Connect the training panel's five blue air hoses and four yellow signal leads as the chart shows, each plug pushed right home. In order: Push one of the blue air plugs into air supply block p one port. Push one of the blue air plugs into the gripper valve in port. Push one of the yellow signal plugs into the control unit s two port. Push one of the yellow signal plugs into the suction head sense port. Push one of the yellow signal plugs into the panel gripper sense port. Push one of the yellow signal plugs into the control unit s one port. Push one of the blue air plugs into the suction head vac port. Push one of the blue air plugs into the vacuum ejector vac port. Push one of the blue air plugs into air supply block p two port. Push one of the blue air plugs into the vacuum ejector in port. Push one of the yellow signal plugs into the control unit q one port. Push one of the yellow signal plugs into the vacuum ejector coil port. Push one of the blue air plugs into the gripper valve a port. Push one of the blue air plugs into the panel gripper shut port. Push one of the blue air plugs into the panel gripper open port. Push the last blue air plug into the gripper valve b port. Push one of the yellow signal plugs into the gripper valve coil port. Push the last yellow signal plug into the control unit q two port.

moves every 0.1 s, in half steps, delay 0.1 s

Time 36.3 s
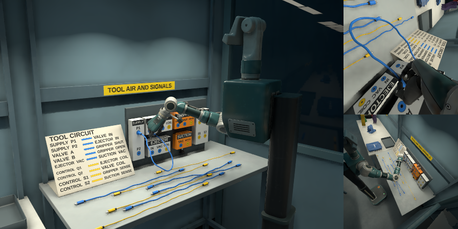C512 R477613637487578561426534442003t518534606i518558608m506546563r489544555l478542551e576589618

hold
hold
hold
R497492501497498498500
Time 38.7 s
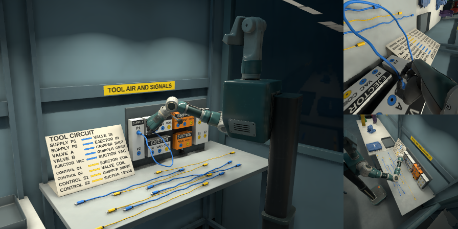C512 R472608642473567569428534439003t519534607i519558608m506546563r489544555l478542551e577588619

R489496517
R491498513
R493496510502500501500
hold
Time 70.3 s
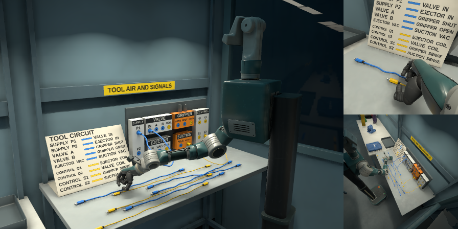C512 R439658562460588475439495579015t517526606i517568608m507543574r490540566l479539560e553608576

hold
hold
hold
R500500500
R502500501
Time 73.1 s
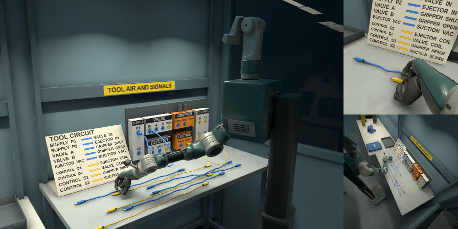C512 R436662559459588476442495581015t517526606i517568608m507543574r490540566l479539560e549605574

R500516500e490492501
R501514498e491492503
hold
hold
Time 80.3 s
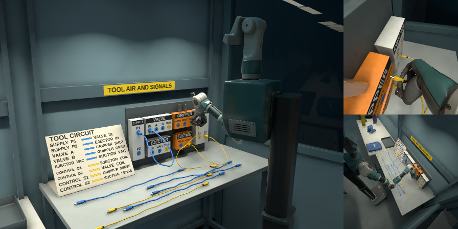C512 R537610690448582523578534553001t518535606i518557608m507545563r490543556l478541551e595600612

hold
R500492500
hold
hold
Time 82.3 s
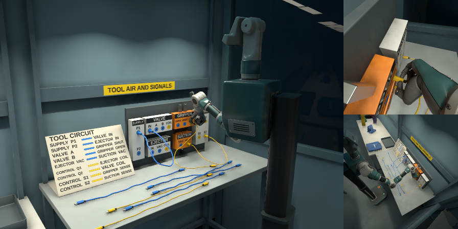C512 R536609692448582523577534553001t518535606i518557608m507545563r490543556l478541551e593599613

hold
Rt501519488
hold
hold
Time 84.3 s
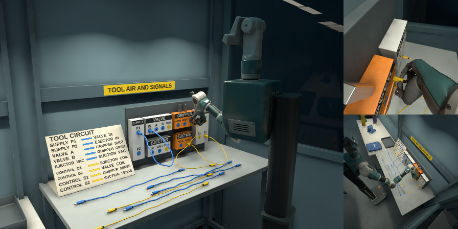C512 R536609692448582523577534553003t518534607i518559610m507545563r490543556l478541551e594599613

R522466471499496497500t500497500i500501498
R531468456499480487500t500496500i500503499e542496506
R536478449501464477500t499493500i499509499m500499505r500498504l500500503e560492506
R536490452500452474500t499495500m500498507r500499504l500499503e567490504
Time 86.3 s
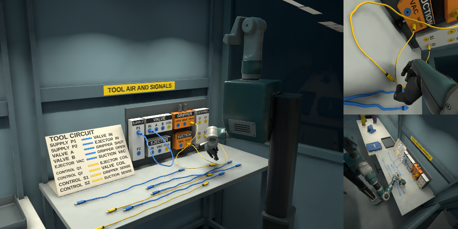C512 R566654649541591508470505595015t517526606i517568608m506543574r490540566l478539560e635597604

hold
hold
R499498497
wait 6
R500498500
hold
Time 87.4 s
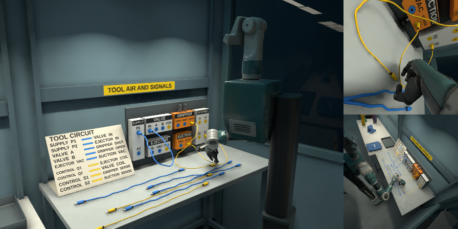C512 R567657648541591508470505595015t517526606i517568608m506543574r490540566l478539560e635598602

hold
hold
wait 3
R495506497503498492500
R489510498504498486500
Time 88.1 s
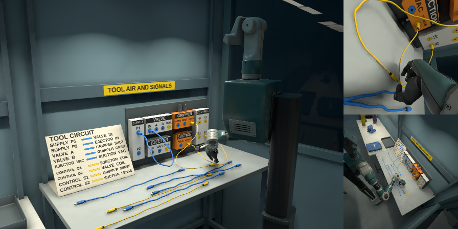C512 R567657649541591508469505595015t517526606i517568608m506543574r490540566l478539560e635598603

R486512500505498484500
R487512501505498484500
R491514499504498486500
R494518498505498489500
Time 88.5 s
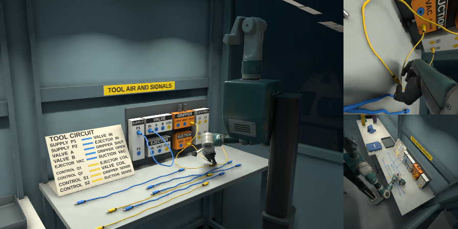C512 R564660649552585512469505595015t517526606i517568608m506543574r490540566l478539560e628602603

R497520498
R498520496
R499516497
R499514497
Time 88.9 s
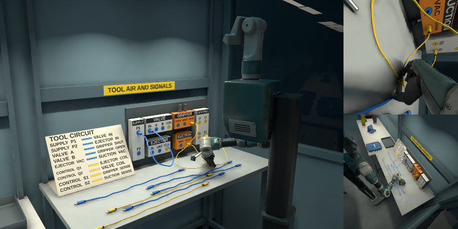C512 R564664650555583514468505595015t517526606i517568608m506543574r490540566l478539560e625604602

Ri500499500
hold
hold
Rt500505501i500496501
R502502494
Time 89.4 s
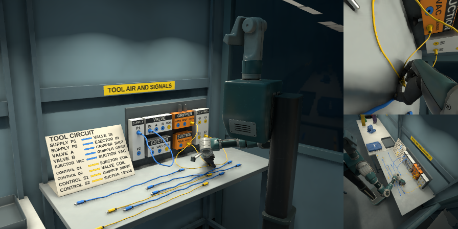C512 R564664650554583514468504595014t517526606i517567607m506543574r490540566l478539560e624604601

R502500494t500504500i500496501
Ri501495500
Rt501502500i501495500
Ri501494500
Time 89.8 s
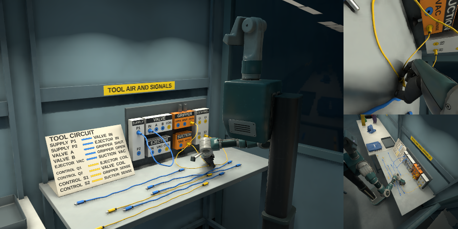C512 R563664650554583514468504595007t517531607i518564608m506543574r490540566l478539560e625604602

Rt500502500
Rt500503500i501494500
Ri501494500
Rt500501498i500497498
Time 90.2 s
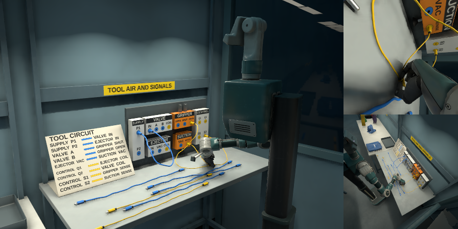C512 R563664650554583514468504595003t518533607i518559609m506543574r490540566l478539560e625604602

R502500494t501510494i502490494m500500498r500500498l501500498
Rt502518490i504483489m500500497r500500497
Rt502517491i503484490m500500497r500500497l501500497
Rt501512494i502488493m500500497r500500497
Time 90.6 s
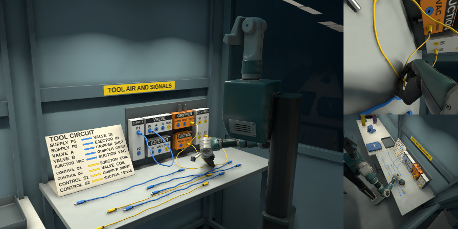C512 R564664649554583514468505595002t518534606i518558608m506543571r490540564l479539558e625604601

Rt501510495i502490495m500500497r500500497l500500498
Rm500500497r500500497l500500498
R501490498m500500497r500500497l500500498
R500466500500498500500e509484516
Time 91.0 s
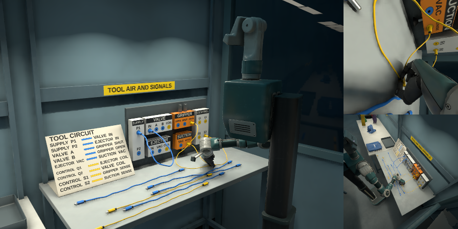C512 R564664649554583514468505595002t518534606i518558608m506543568r490540560l479540555e625604601

R500448500498490499500m500500497r500501497l500501498
R499446504494472498500
R503458507487456501500
R502470511478448507500i502489494m500501499r499501499l500501498
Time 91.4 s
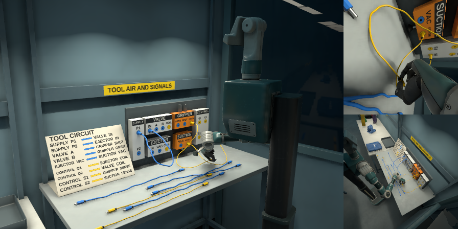C512 R563654650553583519455508589002t518534606i519558608m506543564r490541557l479540553e629599605

R501482513469448511500t501512494i502488493
R500484519463450509500t501514493i502486492m500501499r500502499l500501499
R498484525460452507500t501516491i503484490m500501499
R496480536462450503500t502518489i503483488
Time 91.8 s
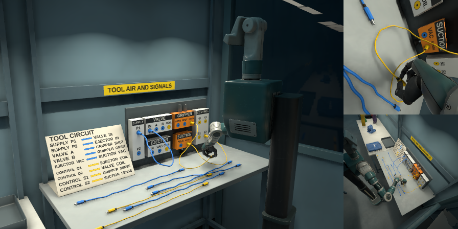C512 R563651654541590517425523562002t518534607i521558609m506544563r490542556l478542551e640584613

R496478543467448500500t503520488i501481487
R495476547477446495500t504521487i503480486
R495476547492442494500t503521486
R496478545506440494500
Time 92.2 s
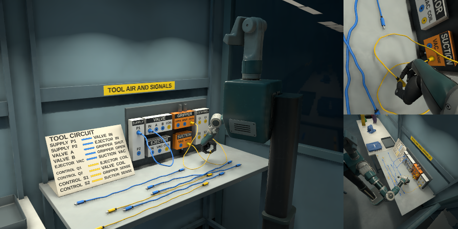C512 R562647663538591513409534523002t518534607i518557609m506545563r490543556l478542551e639573620

R498482542517440497500
R501486539523442501500
R501488539527444506500
R499490538528444509500
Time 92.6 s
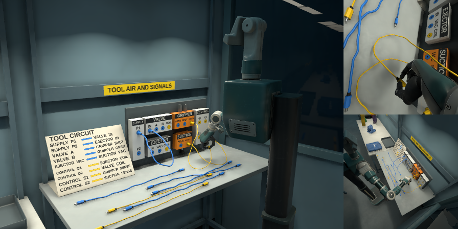C512 R561643674528587540407535487002t518534608i518557609m506545563r490543556l478542551e638569622

R498490539525444509500
R500490543519442510500
R498492554513446509500
R493492572509458504500
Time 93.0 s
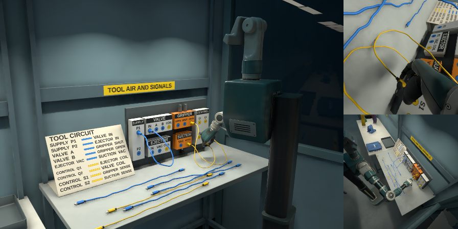C512 R560641684500580560417533455002t518534608i518557609m506545563r490543556l478542551e640566623

R486496572504470501500t502519487i504484489
R484496557500484500500t501515490i503488492m500500499r499501499l500500499
R488496536500494500500t500512492i502490494
R496496517501498498500t500511493i502491495
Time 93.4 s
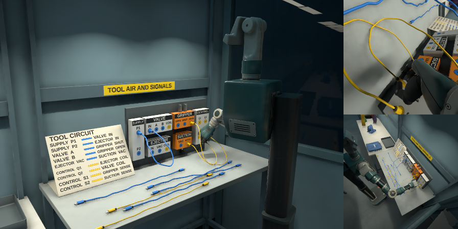C512 R557640699488579560426533442003t518534608i518557608m506545562r490543555l478542550e630574624

R502498504
R501498498m500500501l500500501
hold
hold
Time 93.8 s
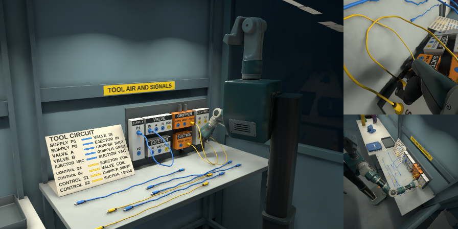C512 R557640701488579560426534441003t517534607i519558609m506545562r490544555l478542550e626575625

hold
hold
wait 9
R497496501501504498500
R495494504499508497500
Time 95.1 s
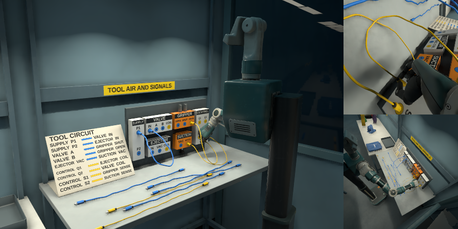C512 R557640701489579560426534442003t517534607i519558609m506545563r490544555l477542551e626575625

R493492507498510499500
R493492507500510500500
R493492507
R492494504
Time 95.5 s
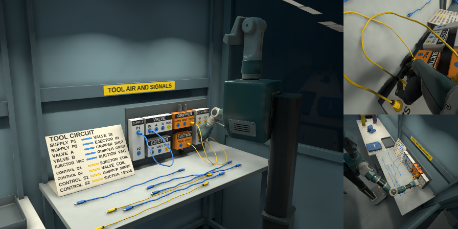C512 R555639703494579561423534447003t517534607i519558609m506545563r490544555l477542551e624575626

R493496503
R494494501
R497490498504498501500
R498488496507496504500t502512493i501490494l501500500
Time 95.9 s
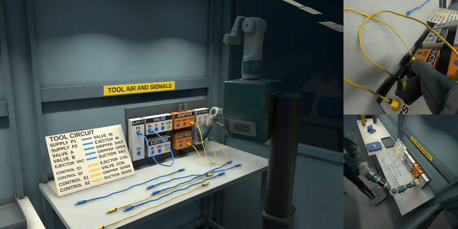C512 R554638704493579561423535447002t517534607i519558609m506545563r490544555l477542551e622576626

R498484496510496507500t502514492i502488493
R496484495510498507500t503516490i503486491
R498488496507498504500t502518489i503484490
Rt501513492i501487492m500500499
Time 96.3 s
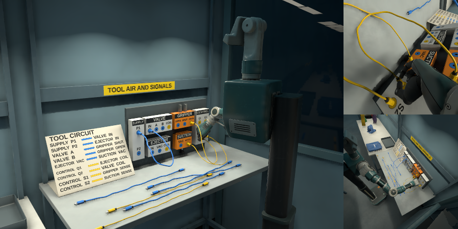C512 R553636704489575565423535447002t519534607i519558609m506545563r490544555l478542551e625575626

Rt501511494i502489494
Rt501514492i503488493
R501498498502500501500t501517490i503485491
R498500496513494509500t501512493i499488493
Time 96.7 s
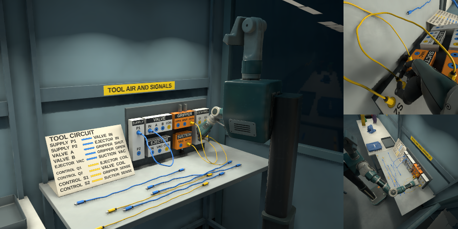C512 R553635704488574566423535447002t519534606i523558609m506545562r490544555l478542551e626575625

R497500498525488517500t501510495i498490494
R498496506523490515500t502512493i502488493
R495496511513496509500t501514492i503487492m500500501
R488498514t501516490i503485491
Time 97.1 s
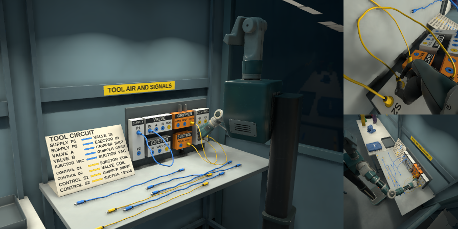C512 R552635705478564574423535447002t519534607i519558608m506545562r490544555l478542551e630576623

R487496516t501518489i504484490
R491498513502500501500t501520487i504482489
R493498510t501521486i504482488
Ri504482489
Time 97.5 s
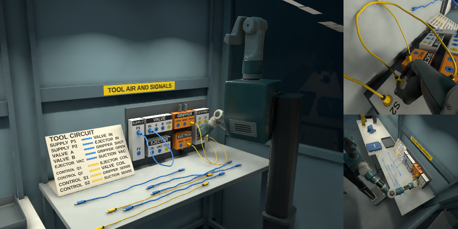C512 R551635706477563574423535447002t520534607i518557607m506545563r490544555l478542551e628578623

hold
hold
R493498507
hold
R491496511
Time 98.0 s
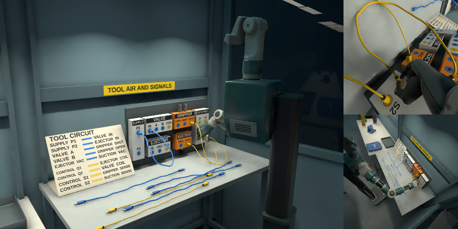C512 R551635706477563574423535447002t520534607i518557607m506545563r490544555l478542551e628578623

R487496513
hold
Rt501520488i504482489
Rt501515491i503486492
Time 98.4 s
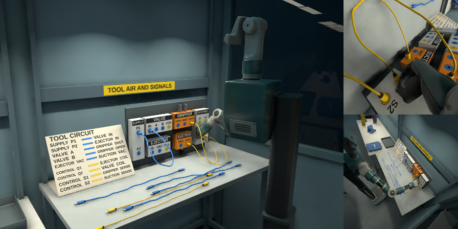C512 R549634708477562575423535447000t520540603i520551604m506545563r490544555l478542550e626578624

hold
R498504499i503487492r500500501
R502502497500500500500t500509495i501493495m500500502r500498502l500499501
R506498492t498497500i499506501m500499505r501496504l501499503
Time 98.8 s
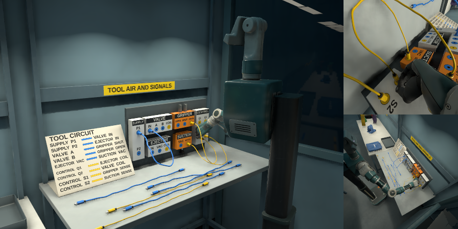C512 R549634708477562575423535447000t519540604i520550605m506545563r490543556l478542551e627578624

R508498488t498489502i498515503m500500508r500499506l501498507
R508500488t498490501i497515503m500500506r500499505l500498505
R508502488500496500500t499491502i498510502m500500506
R508506491500494500500m500499504r500500502l500500502
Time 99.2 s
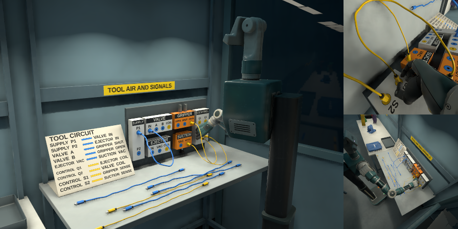C512 R551634707476562575423535447008t517531605i518565608m506544571r490541562l478539557e629577623

R510512492500494500500r500500502
R509512494500494500500r500500502l501500502
Rr500500502
R502500494500498500500r500500502
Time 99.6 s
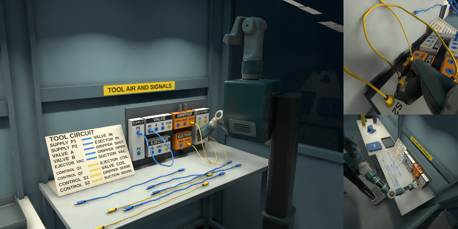C512 R553636706473562573425535443012t517528606i517566608m506543574r490540565l479539559e630578622

hold
R501498496
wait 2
R499498497t500503500i500497500
R498498499t500505500i500495500
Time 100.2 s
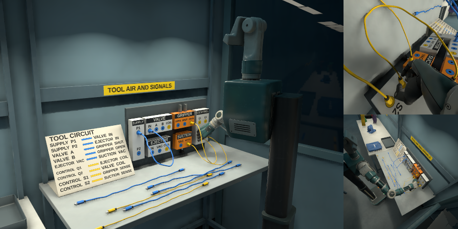C512 R552637706472562573426535443012t517528606i517566608m506543574r490540566l479539559e630578622

Ri501495500
Ri501495500
Ri501495500
Rt500498500i500495500
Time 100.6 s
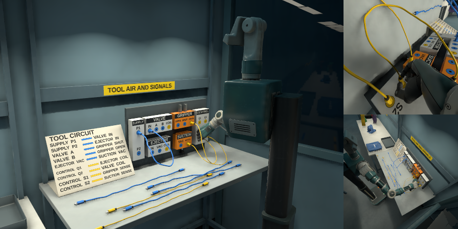C512 R552637706473562573426535443004t517533607i518560608m506543574r490540566l479539559e629578622

Rt501501498i501496497
Rt502511494i502490493m500500497r500500497l500500498
R501498498t502518490i503485489
Rt502519490i503483489m500500497r500500497l501500497
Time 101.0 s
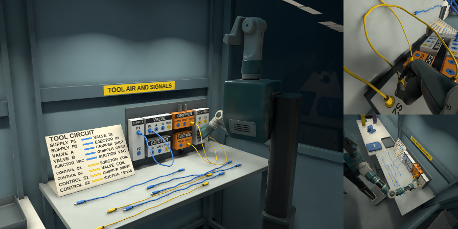C512 R552637706473562573426535443003t518533606i519558608m506543572r490540564l479539558e629578622

Rt502520489i503481488m500500497r500500497
R498496499t501516492i502484491m500500497r500500497l501501498
R495496504t501511494i501488493m500500497r500500497l500501498
R492496509500500500500t501509495i501489494m500500497r500500497l500500498
